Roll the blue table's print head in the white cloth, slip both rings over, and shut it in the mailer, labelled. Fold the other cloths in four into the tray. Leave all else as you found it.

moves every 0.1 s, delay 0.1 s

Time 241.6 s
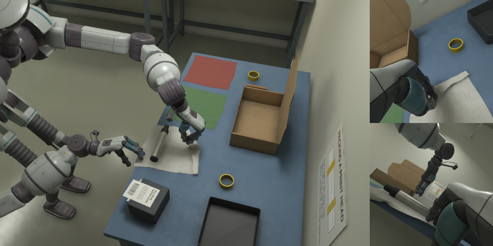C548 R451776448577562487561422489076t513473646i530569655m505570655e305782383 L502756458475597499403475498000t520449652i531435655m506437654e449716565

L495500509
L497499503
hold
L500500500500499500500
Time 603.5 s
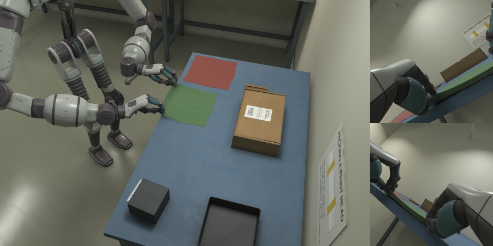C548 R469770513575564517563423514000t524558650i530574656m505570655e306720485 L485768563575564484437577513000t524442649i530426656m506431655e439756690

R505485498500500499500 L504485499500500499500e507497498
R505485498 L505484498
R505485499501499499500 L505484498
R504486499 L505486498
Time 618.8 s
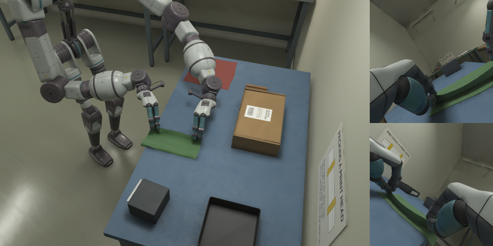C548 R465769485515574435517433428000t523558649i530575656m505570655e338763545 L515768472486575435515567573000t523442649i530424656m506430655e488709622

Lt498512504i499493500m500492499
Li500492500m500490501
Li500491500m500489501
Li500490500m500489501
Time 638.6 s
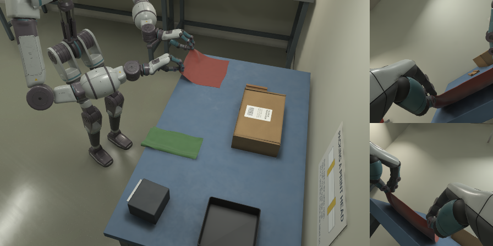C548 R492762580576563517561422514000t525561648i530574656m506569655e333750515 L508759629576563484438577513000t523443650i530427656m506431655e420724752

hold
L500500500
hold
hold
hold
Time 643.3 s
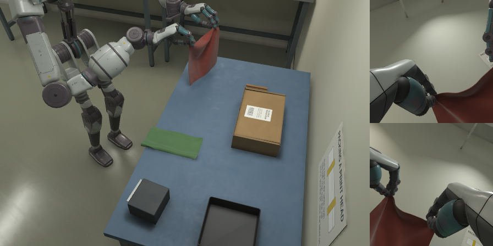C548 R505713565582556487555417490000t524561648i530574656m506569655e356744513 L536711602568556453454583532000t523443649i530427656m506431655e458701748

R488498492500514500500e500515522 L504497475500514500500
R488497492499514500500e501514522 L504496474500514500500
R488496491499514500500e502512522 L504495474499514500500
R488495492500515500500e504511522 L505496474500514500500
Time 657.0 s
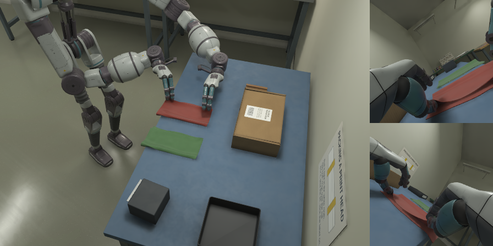C548 R480770536516575435517433427000t524562648i530574656m506569655e357763560 L528767518486574435515567573046t521454653i530387654m506389655e489720666

Li500499500
Ri499507500m500508499
Ri500509500m500510501
Rt500498501i500509500m500510501
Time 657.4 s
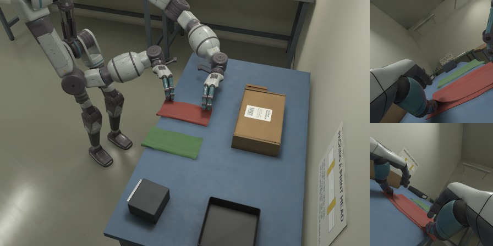C548 R480770536516575435517433427013t521547653i529583656m506579654e357763560 L528767518486574435515567573048t521454653i530386655m506386655e489720666

Ri500510500m500511501
Ri500512500m500511501
Ri500512500m500511501
Ri501512500m500511501
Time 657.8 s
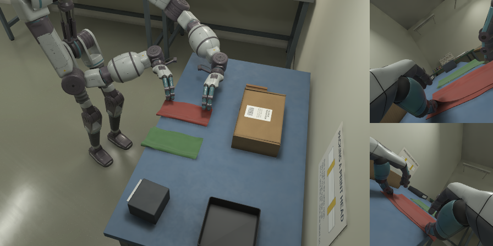C548 R480770536516575435517433427029t522546653i529597656m506594656e357763560 L528767518486574435515567573048t521454653i530386655m506386655e489720666

Ri501512499m500511500
Ri501512499m500511500
Ri500510499m500511499
Ri500506499m500510499
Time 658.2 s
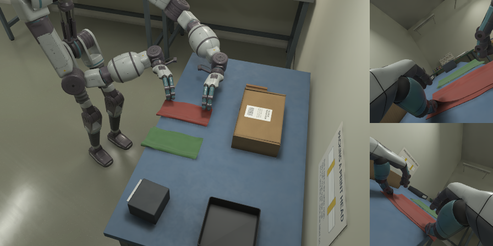C548 R480770536516575435517433427043t522546653i530612655m506608656e357763560 L528767518486574435515567573048t521454653i530386655m506386655e489720666

Rm500507499
R500500501 L501500501
R501500503 L501500502
R501499505 L502500504
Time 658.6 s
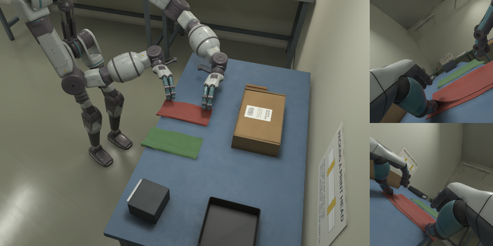C548 R481770536516575435517433427048t522546653i530614655m506615655e357763560 L528767519486574435515567573048t521454653i530386655m506386655e489720666

R502499506 L502499506
R502498507 L502498508
R503498509 L502497510
R503497511 L503497511
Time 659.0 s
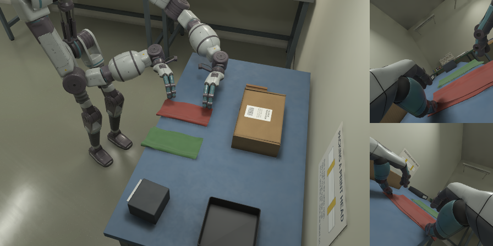C548 R482769539516575435517433427048t522546653i530614655m506615655e358763562 L529767522486574435515567573048t521454653i530386655m506386655e489720669

R503497512 L504496512
R503496511 L504496511
R503497510 L503496510
R503497508 L502497508
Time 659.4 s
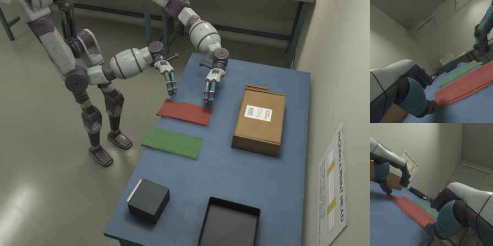C548 R483768543516575435517433427048t522546653i530614655m506615655e360763565 L530765526487574435515567573048t521454653i530386655m506386655e489718673

R502497507e506498501 L502498507
R502497505e506497495 L502498505
R501499503e506497492 L501499503
R500500501e504498494 L500500501
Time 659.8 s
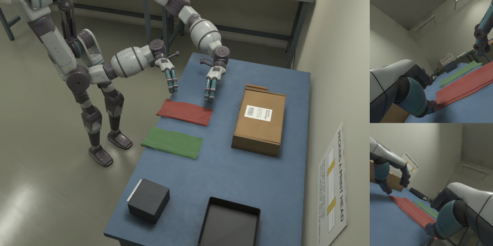C548 R484767545516574435517433428048t522546653i530614655m506615655e362762564 L531764528487574435515567573048t521454653i530386655m506386655e490718675

hold
L500499500
R500500500
hold
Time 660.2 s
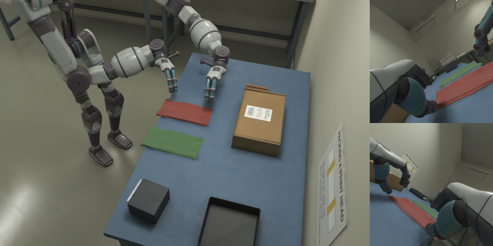C548 R483767546516575435517433427048t522546653i530614655m506615655e362762563 L531764528486574435515567573048t521454653i530386655m506386655e490718675

R500498500 L499498501
R498495500499499500500 L499495504500499500500
R496490499499497500500 L497491508499498500500
R494486499498495500500 L496486513498497500500
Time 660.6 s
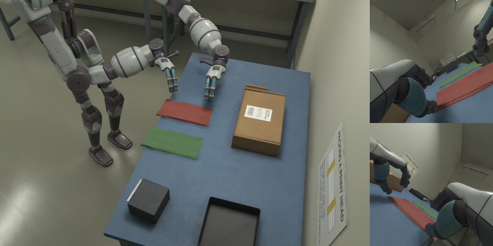C548 R483765545517574435518433428048t522546653i530614655m506615655e361762562 L530763530487574434514567573048t521454653i530386655m506386655e490717678

R492481499498492499500 L493481518497496501500
R490479500497490499500 L490477522497495501500
R487480499497488499500e477500473 L485479526497494500500
R486481500497486499500 L481480527497493500500
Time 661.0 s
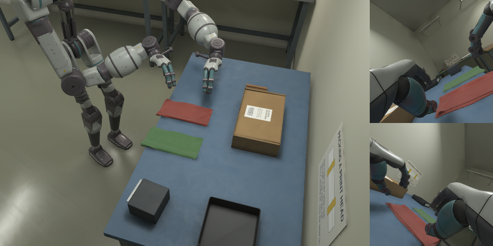C548 R480757545526572435527430434048t522546653i530614655m506615655e354763555 L527754538492572431509570571048t521454653i530386655m506386655e488715692

R485484501498485498500 L476485528497492500500
R483489502498485499500 L471489529498491500500
R483493503498484499500 L468493529498491500500
R483495504498484499500 L467494529497491500500
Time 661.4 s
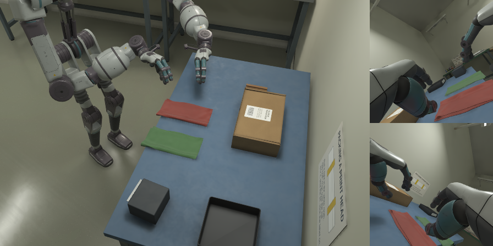C548 R474752546540569440539428443048t522546653i530614655m506615655e342762543 L516749549501570428501572570048t521454653i530386654m506386655e482712711

R483496504499483498500e465490464 L466497528497491500500
R483498504499483499500e466487462 L465498527498490500500
R484499503499483499500 L464499525498489500500
R485501504499483499500 L463501523498488500500
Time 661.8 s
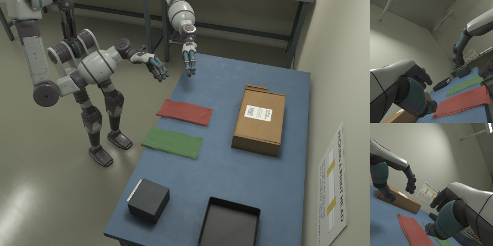C548 R468750548554568450550426454048t522546653i530615655m506615655e328758528 L503748560511568427491574567048t521454653i530386654m506386655e470715726

R485503506499482498500 L462504521498488500500
R486505506499482498500 L462505519498487500500e454523522
R487507506499482499500 L462507517498486499500e452525518
R488508506499483499500 L463507514498486499500e449527513
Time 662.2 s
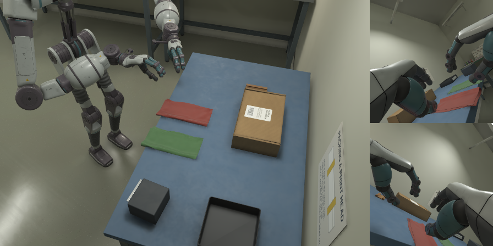C548 R463752551566565464558424469048t522546653i530615655m506615655e315750515 L488749568524566428479575562048t521454653i530386654m506386655e452723735

R489507505500484499500 L467507512499488499500e450526509
R491505504500487499500 L472505510499490500500
R494505503500490500500 L479505508500492500500
R496504503500492500500 L486504506500494500500
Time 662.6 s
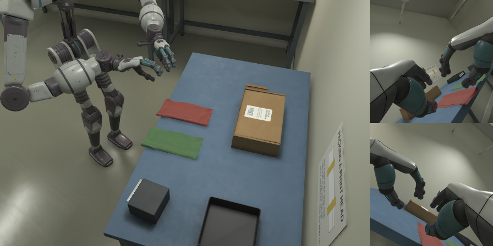C548 R459754554573565476561424480048t522546653i530614655m506615655e307743507 L477751573534565432471576558048t521454653i530386655m506386655e434732738

R498502501 L493502504
L497502501500498500500
L499501500
L499500500500500500500
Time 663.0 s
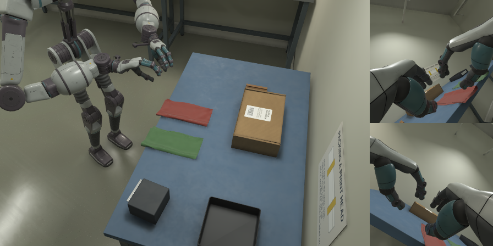C548 R459755554574564479562424483048t522546653i530614655m506615655e306741505 L475752574537565433469576557048t521454653i530386655m506386655e430734738

L500500500
hold
hold
hold
Lt500511500i500515501m499513500
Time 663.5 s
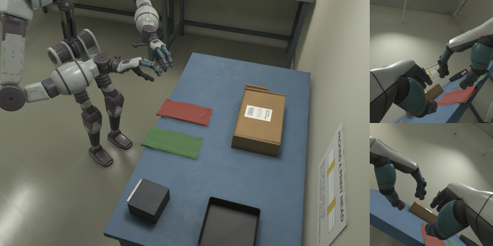C548 R459755554574565479562424483048t522546653i530614655m506615655e306741505 L475752574537565433469576557048t521454653i530386655m506386655e430734738

Lt499517501i501513501m498510502
Lt495531503i502507502m498507503
Lt494531502i501507502m499507503
Lt494531498m500507502
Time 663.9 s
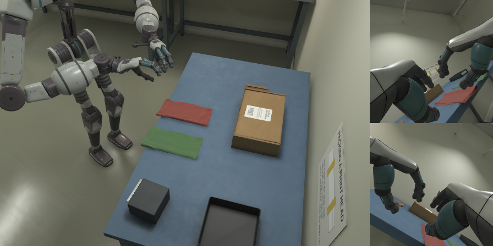C548 R459755554574565479562424483048t522546653i530614655m506615655e306741505 L475752574537565433469576557066t517483656i532398657m504396658e430734738

Lt495531494i500508501m500509501
Lt496527493i500509500m500510500
Li500509500m500511500
Lt498512496i499510500m501511500
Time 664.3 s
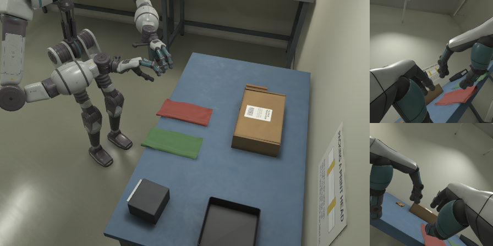C548 R459755554574564479562424483048t522546653i530614655m506615655e306741505 L475752574537565433469576557086t511516649i531410657m504409658e430734738

Lt499509497i499510500m501511499
Li499511499m501512498
Lt499504498i499512498m501512497
Li499513497m501512497
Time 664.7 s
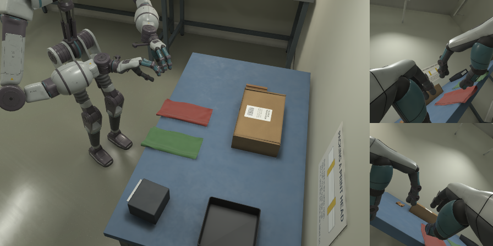C548 R459755554574564479562424483048t522546653i530614655m506615655e306741505 L475752574537565433469576557081t510525646i530423657m506424657e430734738

Rt500491500i500485501m500486500 Lt500502499i500509498
Rt499486500i501487501m499489501 Lm500504499
Rt495470503i502493502m498493503
Rt494469502i501493502m499493503
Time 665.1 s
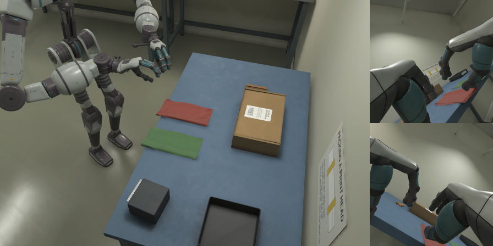C548 R459755554574565479562424483052t520531655i531603656m505604656e306741505 L475752574537565433469576557074t510526645i530432655m506432654e430734738

Rt494469499
Rt495469495i500492501m500491501
Rt496471493i500491500m500490500
Rt497478493i500490500m500490500
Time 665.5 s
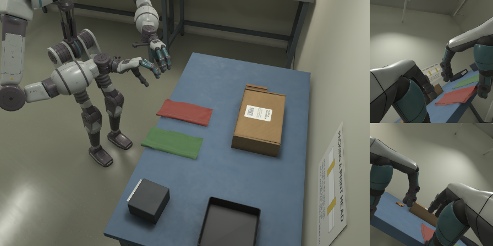C548 R459755554574564479562424483083t513490652i531594658m504594658e306741505 L475752574537565433469576557074t510526645i530432655m506432654e430734738

Rt498483494i499490500m500489500
Ri499490500m501489499
Rt499495498i499489499m501489498
Rt499495498i499487498m501488498
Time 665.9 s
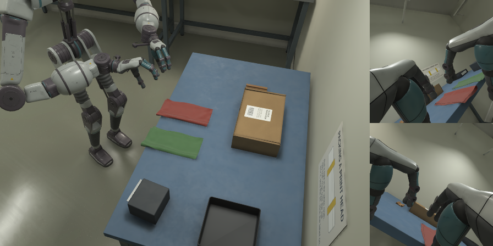C548 R459755554574565479562424483084t511476646i530581657m505580657e306741505 L475752574537565433469576557074t510526645i530432655m506432654e430734738

Ri500487497m501489497
Rm500492498
Ri500496499 B500499501
B501496502
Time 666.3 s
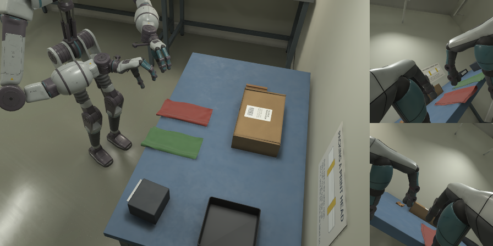C548 R459755554574565479562424483074t511474646i530568655m506569655e306741505 L475752574537565433469576557074t510526645i530432655m506432654e430734738

Rm500499500 B502493503
B503490504
B504488505
B505485506
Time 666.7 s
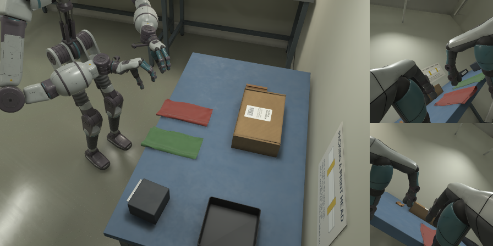C548 R458755552574564480562424483074t511474646i530568655m506568655e306741501 L474752572537565433469576556074t510526645i530432655m506432654e427734736

B506482507
B506479508
B507477509
B508475510
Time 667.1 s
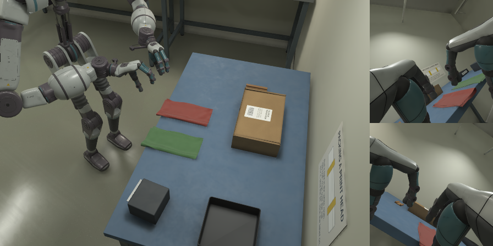C548 R457755546574565482563424485074t511474646i530568655m506568655e306741493 L472752566539565434467576556074t510526645i530432655m506432654e422734730

B509472512
B509470513
B510468513
B511467514
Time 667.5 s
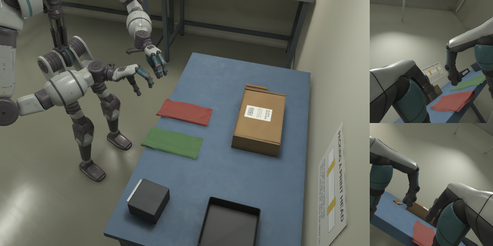C548 R455755539575565484563424487074t511474646i530568655m506568655e306741480 L470752559541565435465576554074t510526645i530432655m506432654e414734721

B511465515
B512463516
B512461516
B513460516
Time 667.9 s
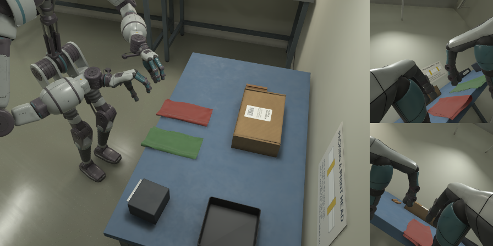C548 R453755529575564487564424490074t511474646i530568655m506568655e307741463 L467752550544564437463576553074t510526645i530432655m506432654e404734709

B513459516
B513458517
B514457518
B514457518
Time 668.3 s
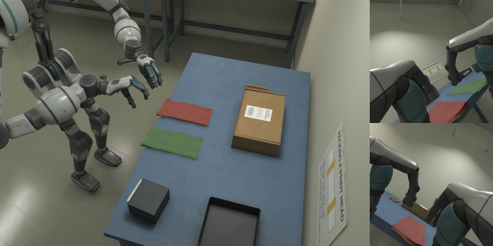C548 R452755517576564491564424492074t511474646i530568655m506568655e308741445 L464752539547565439461576551074t510526645i530432655m506432654e394734695

B514457518
B514457518
B514457518
B514457518
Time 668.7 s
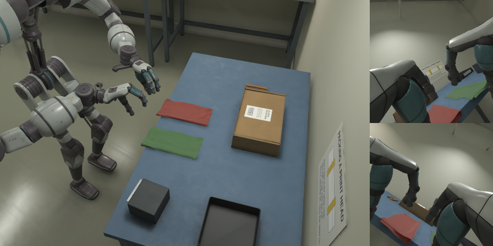C548 R451755505576564495564424496074t511474646i530568655m506568655e311741426 L462752527550565442458576549074t510526645i530432655m506432654e384734679

B513457517
B513458517
B513459517
B513460517
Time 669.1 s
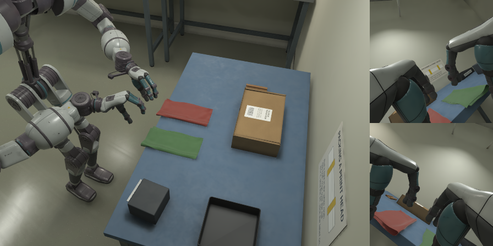C548 R450755493576564498564424499074t511474646i530568655m506568655e314741407 L460752516552565444456576547074t510526645i530432655m506432654e376734664

B513461516
B512462515
B511463515
B511465515
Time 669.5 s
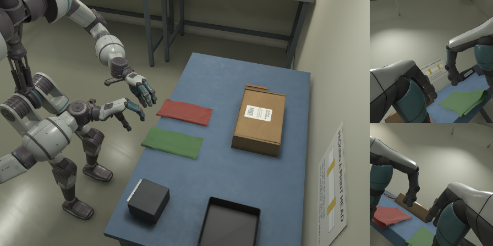C548 R450755482576565502565424502074t511474646i530568655m506568655e318741391 L460752506555565447454576545074t510526645i530432655m506432654e368734650

B511467514
B510470513
R501501501500499500500 B509472511
R500500501 B508474511
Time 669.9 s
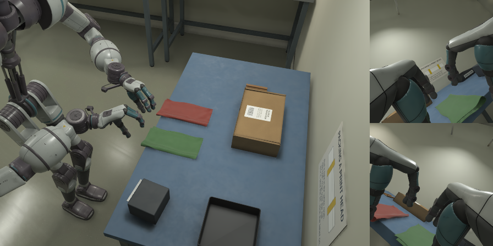C548 R451755474576564505564424504074t511474646i530568655m506568655e322741377 L459752497557565449452576543074t510526645i530432655m506432654e363734638

B507476510
B506478509
B506481507
B505484506
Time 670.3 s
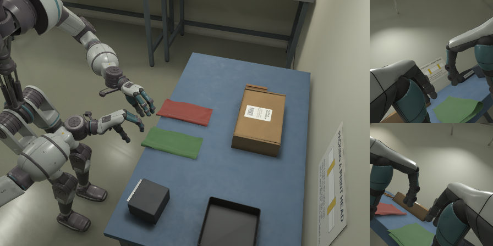C548 R451755468576564507564423506074t511474646i530568655m506568655e325741368 L459752491558565450451576542074t510526645i530432655m506432654e359734630

B504487506
B503489505
B503492503
B502495502
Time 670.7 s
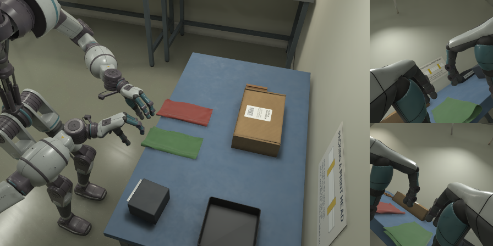C548 R451755465576564508564423507074t511474646i530568655m506568655e327741363 L459752488559565451451576542074t510526645i530432655m506432654e357734625

hold
hold
hold
hold
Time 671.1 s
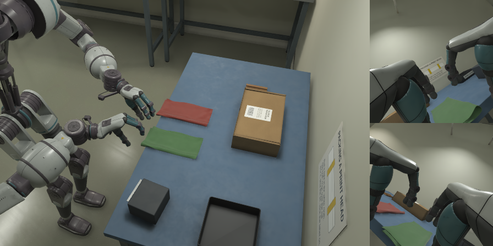C548 R452755464576564508564424507074t511474646i530568655m506568655e327741362 L459752488559565451450576541074t510526645i530432655m506432654e357734625

hold
hold
R501502500 L501502499
R502504500 L501504499
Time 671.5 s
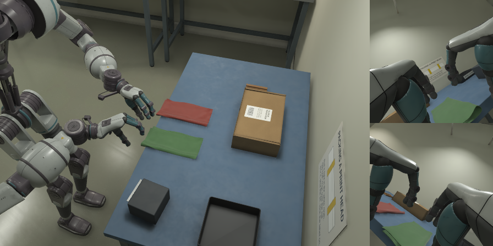C548 R452755464576564508564423507074t511474646i530568655m506568655e327741362 L459752488559565451451576541074t510526645i530432655m506432654e357734625

R503507500 L501507498
R504510500 L502509497
R505513500 L503512496
R506515500 L503514496
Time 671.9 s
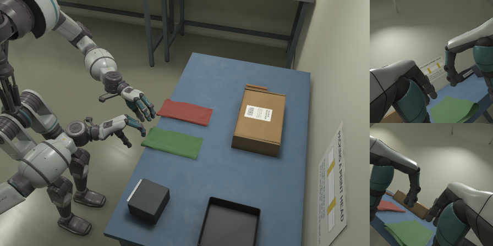C548 R453758464576564508564424507074t511474646i530568655m506568655e327742364 L460756487559565451451576541074t510526645i530432655m506432654e355737622

R507517500 L503516496
R507517501e502504505 L503517495
R506517500e503503504 L503517496
R505517500e502503504 L503517496
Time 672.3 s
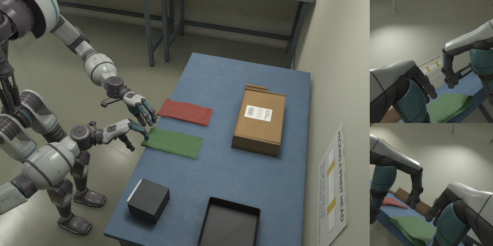C548 R456765464576564508564423507074t511474646i530568655m506568655e327743366 L461762485559564451451576541074t510526645i530432655m506432654e352742617

R504518500e499504505 L502517497
R503517500e499504505 L502517498
R501515500e498503504 L501515500
R500513500e498502503 L501513500
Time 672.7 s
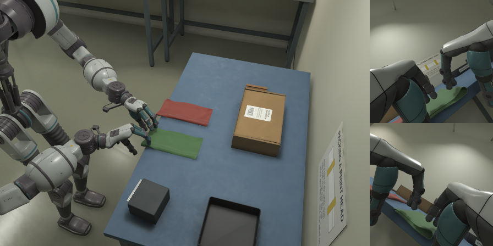C548 R457772464576564508564423507074t511474646i530568655m506568655e327745368 L462769485559564451451576541074t510526645i530432655m506432654e347746611

R500509500 L500509500
R501506499 L500506500
R500504499 L500503500
R500501500
